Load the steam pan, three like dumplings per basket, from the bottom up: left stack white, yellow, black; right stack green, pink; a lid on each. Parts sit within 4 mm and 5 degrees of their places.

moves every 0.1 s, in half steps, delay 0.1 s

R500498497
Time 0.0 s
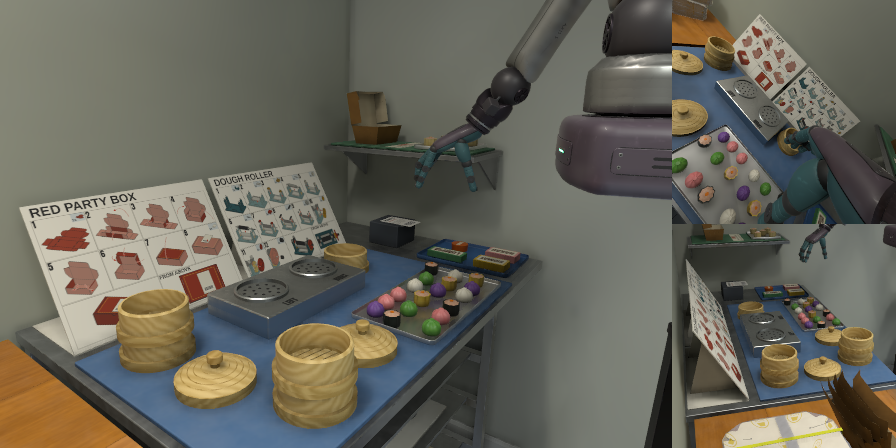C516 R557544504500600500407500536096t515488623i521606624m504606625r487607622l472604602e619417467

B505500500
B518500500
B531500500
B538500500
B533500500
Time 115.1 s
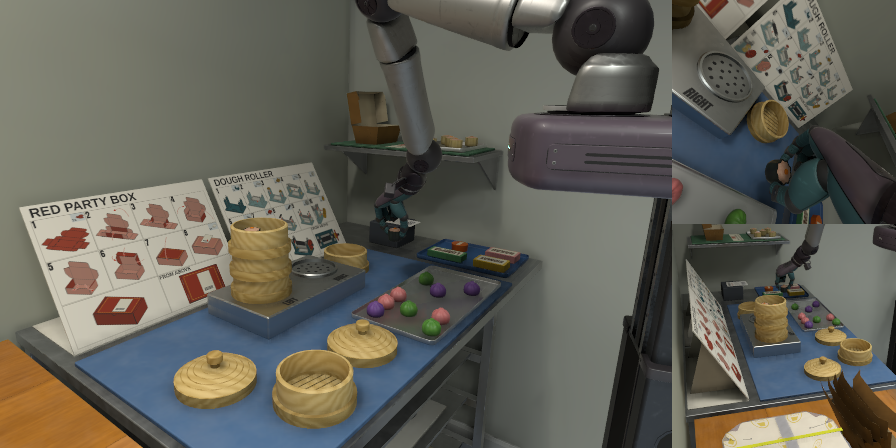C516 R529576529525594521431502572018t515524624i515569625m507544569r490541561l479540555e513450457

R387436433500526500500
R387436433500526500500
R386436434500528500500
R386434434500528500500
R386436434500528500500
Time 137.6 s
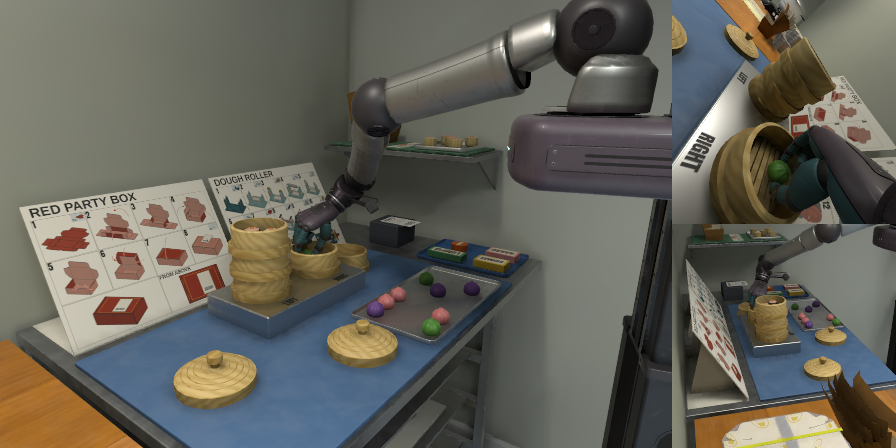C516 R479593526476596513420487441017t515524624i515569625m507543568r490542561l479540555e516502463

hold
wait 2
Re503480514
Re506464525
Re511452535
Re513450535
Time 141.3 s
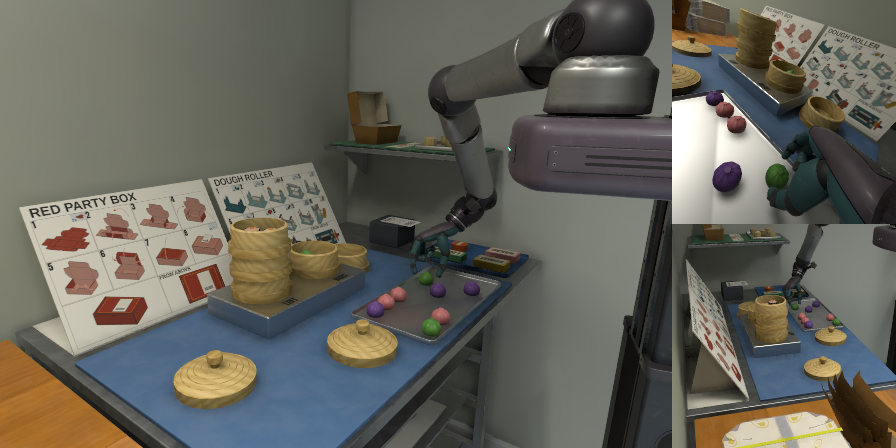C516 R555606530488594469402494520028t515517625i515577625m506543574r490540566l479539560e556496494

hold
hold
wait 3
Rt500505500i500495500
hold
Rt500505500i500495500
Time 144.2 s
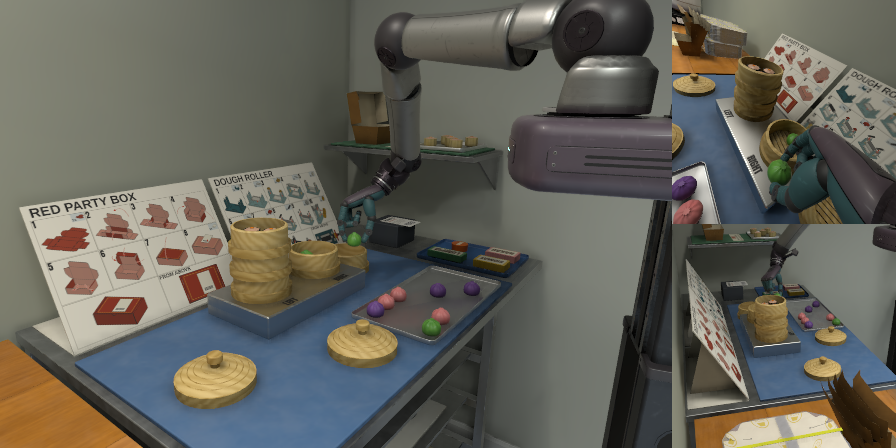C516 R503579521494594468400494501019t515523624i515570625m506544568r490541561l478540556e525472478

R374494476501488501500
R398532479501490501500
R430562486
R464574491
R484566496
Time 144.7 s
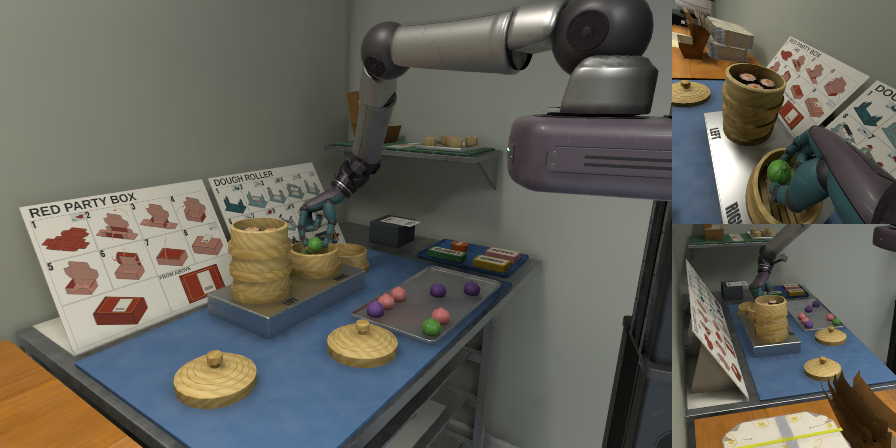C516 R484583518496595468400494494018t515524624i515570625m506544568r490541561l478540556e520477474

R497554497
R501540499
hold
hold
hold
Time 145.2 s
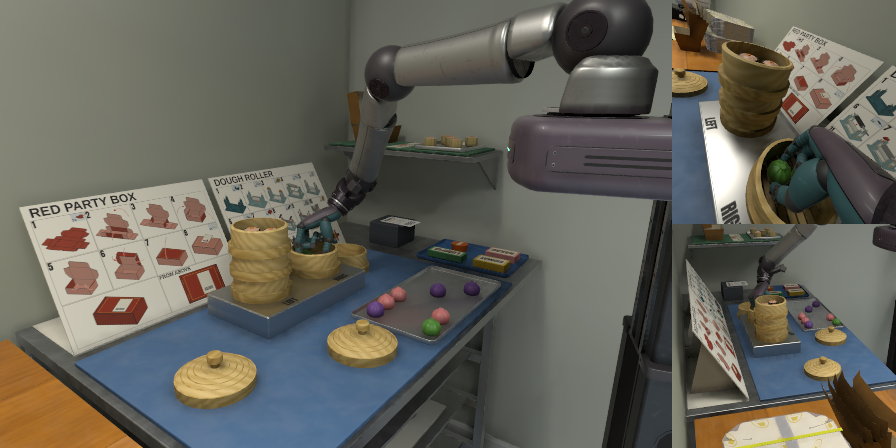C516 R483593517496595468400494494018t515524624i515570625m506544568r490541561l478540556e522487475

hold
Rr500500499
R501496499t500501500i500498500
Rt500499500i500501500r500500501
R501490499t500497500i500503500r500500501
R501474499t500495500i500505500
R503452497500502500500t500495500i500505500m500500502r500500502l500500502
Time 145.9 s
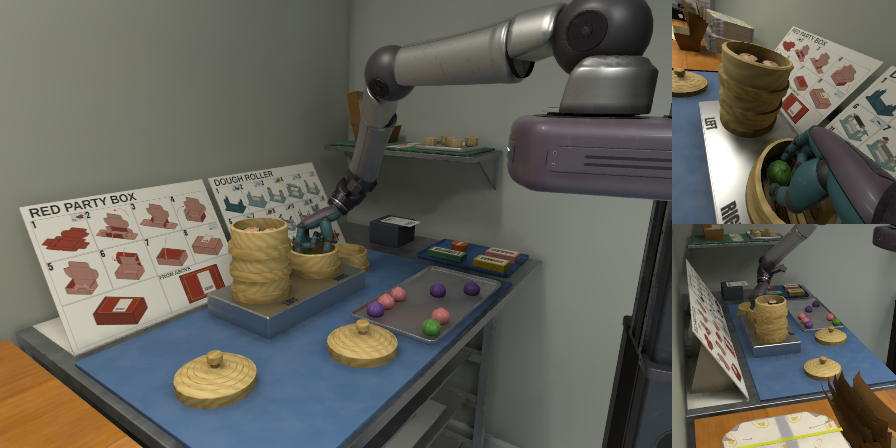C516 R483592517496595468400493495022t515522624i515572625m506544569r490541562l478540555e522487475

R511424488500508497500m500500504l500499502
R522404480503518494500m500500504r500500502l501499502
R536412468504530493500m500500503r500500502l500500502e462384450
R546434458507540490500l500500502e464394443
R553462451507546490500m500500501r500500502
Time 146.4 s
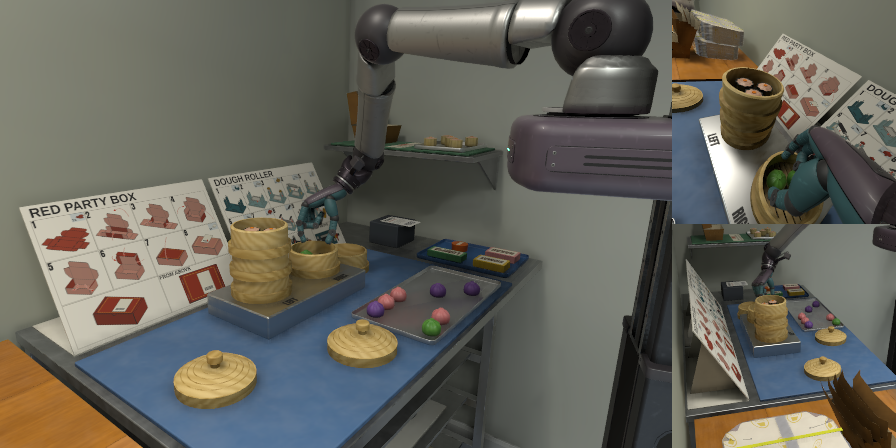C516 R486577515495595470400496506028t515517624i515577625m506544573r490541565l479539559e518471470

R558480448508546489500
R560494447508546489500m500500501
R561500445508546489500
R560506447508548489500
R560508447505548489500e481472451
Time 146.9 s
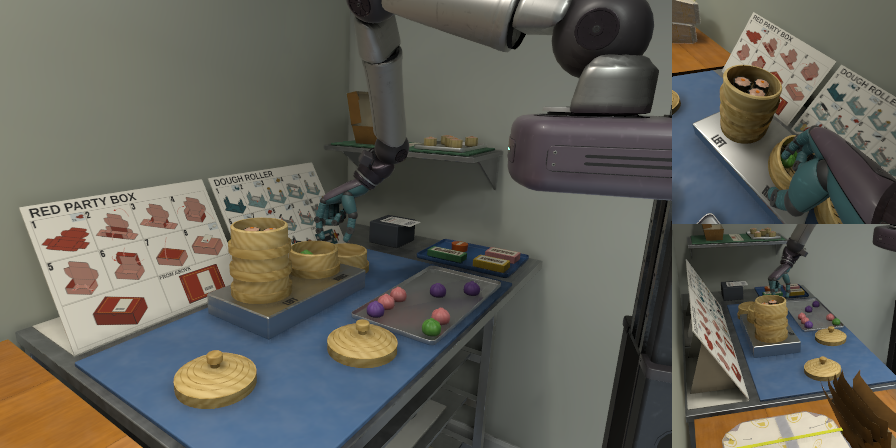C516 R498574504493597479409502541028t515517624i515577625m506544574r491541566l478539560e512453458

R560512447505548489500
R558514448505548489500
R560518449508548489500
R560518449508548489500
R560518449508546489500
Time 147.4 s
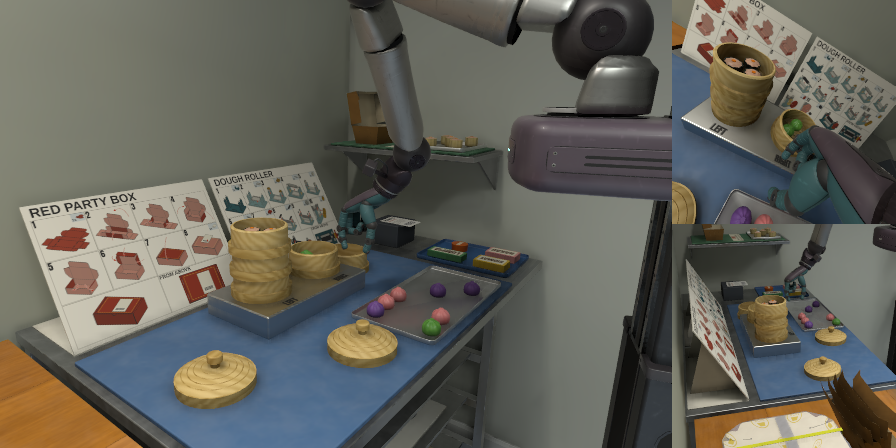C516 R509577494494599485426506567028t515517624i515577625m506544574r491541566l478539560e508451449

R558518448508546489500e468520430
R557518449508546489500e466526423
R558518451508548489500e467530419
R557518452508548489500
R557520452508548489500
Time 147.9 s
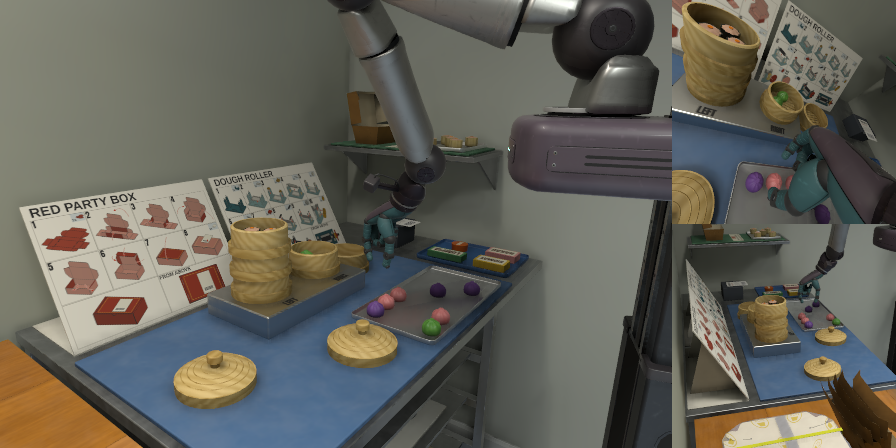C516 R521581484498600492453506588028t515517624i515577625m506544574r491541566l478539560e502455436

R556522451508548489500
R557524452508548489500
R556526451508548489500
R556528454508548489500
R553530454508548489500
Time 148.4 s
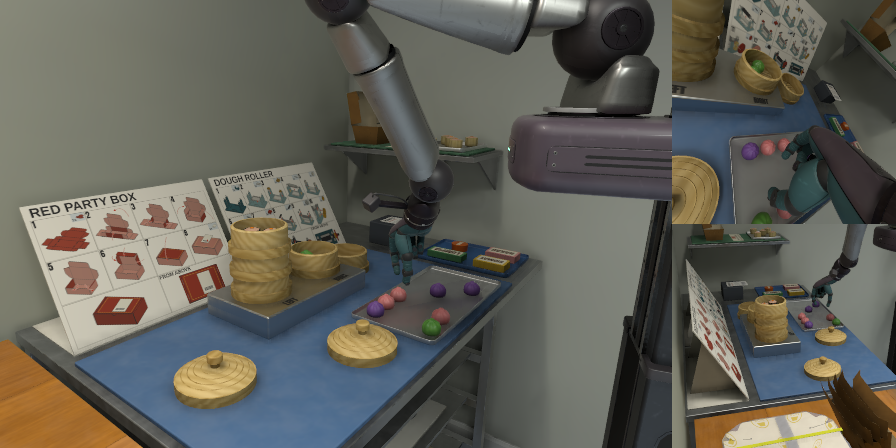C516 R533587474505600498489503599028t515517624i515577625m506544574r491541566l478539560e497464415

R553534454507548490500
R554546452507546490500e502566400
R556560454507542490500e507586404
R543574467505530491500e511596422
R527580481e512594453
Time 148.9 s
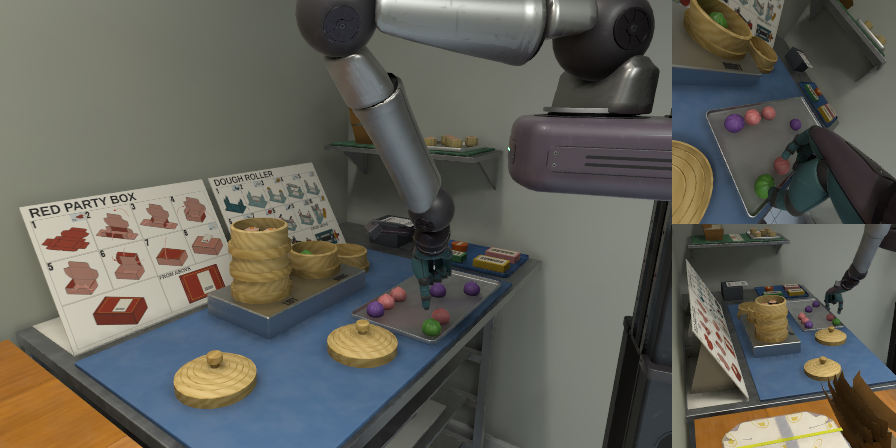C516 R544597465511599500520497598028t515517624i515577625m506544574r491541566l478539560e498478396

R513572493e509576476
R506556497e510560490
R503534500e506534494
Re503516497
hold
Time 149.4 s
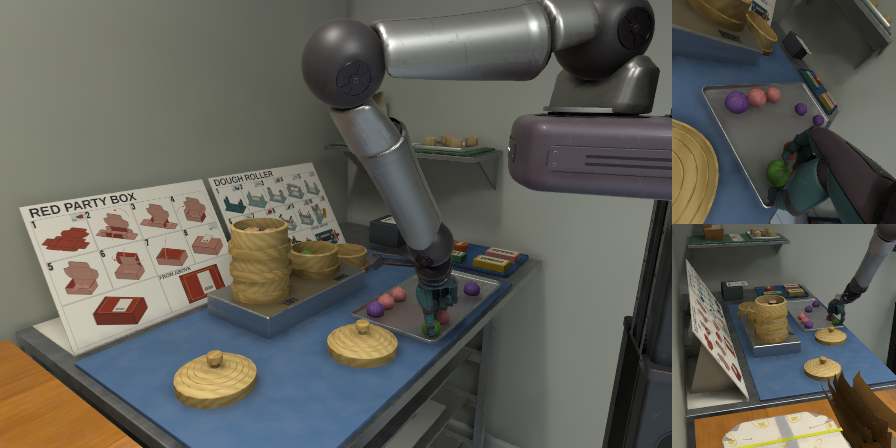C516 R545607463512599501522497597028t515517624i515577625m506544574r491541566l478539560e499489393

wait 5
R503500503
hold
hold
hold
Rt500505500i500495500
hold
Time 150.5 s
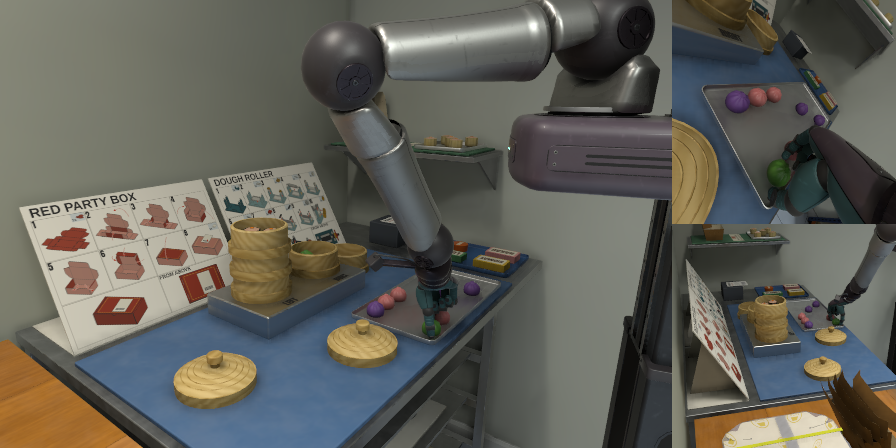C516 R545608464512599500522497597026t515518624i515575625m506544574r491541566l478539560e499489394

Rt500505500i500495500
Rt500504500i500495500
Rt500499500i500499500
Rt500503499i500495499m500500499r500500499l501500499
Ri500496499m500500497r499500497l501500498
Rt500505499i500495499l501500497
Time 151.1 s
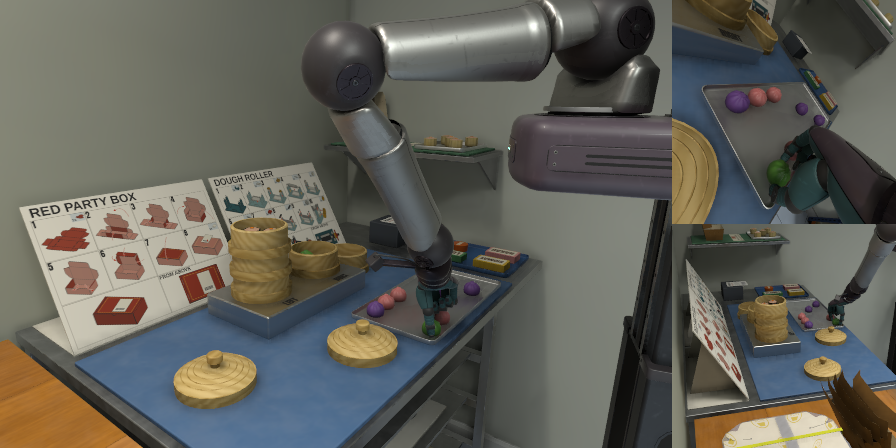C516 R545608464512599500522497597021t515522624i515571625m506544574r490541565l479539559e499489394

R501498501m500500497r500500497
R501486501t501505500m500500497r500500497l500501498
R500470503
R495442509
R485416519500496500500
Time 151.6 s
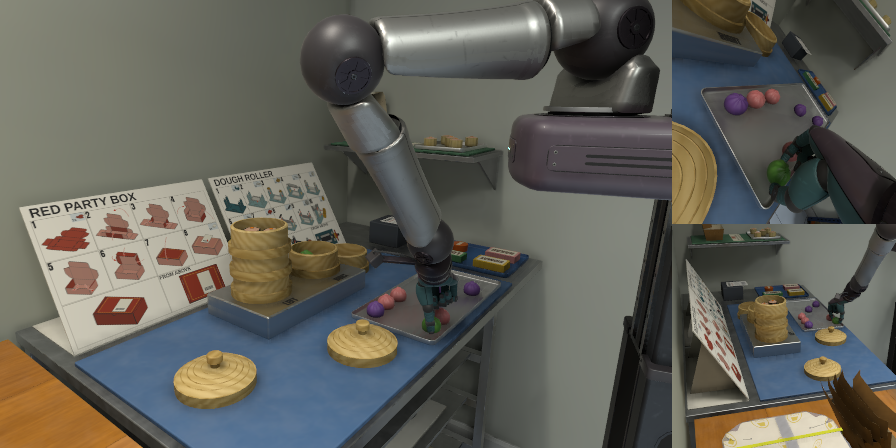C516 R545604464512599500522497597019t515523625i515570625m506544569r490541561l479540555e499485394

R467402540500492500500
R449402559499486501500
R434414578499484501500
R424426588500482500500
R417438595500480500500
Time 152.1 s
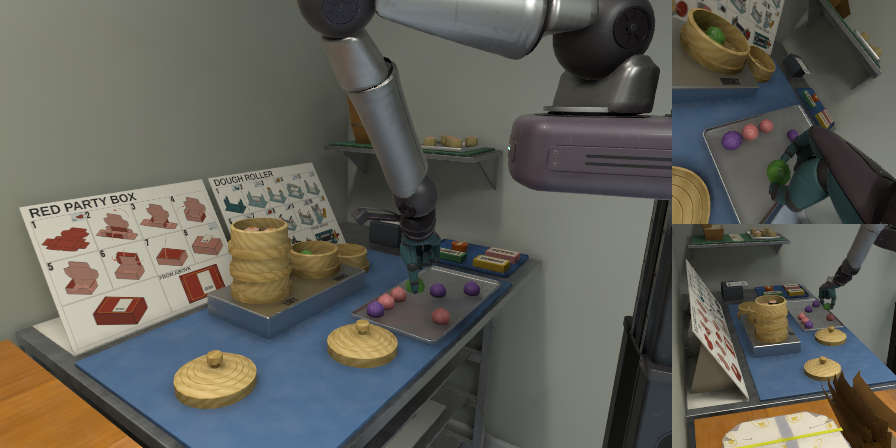C516 R536587474512599501515497599018t515524625i515570625m506544569r490541561l479540555e497468401

R413448599500480500500
R410456602501480501500t500504499i501495499m500500499r500501499l500500499
R409460604501482501500
R409464604501482501500
R409466604500482500500
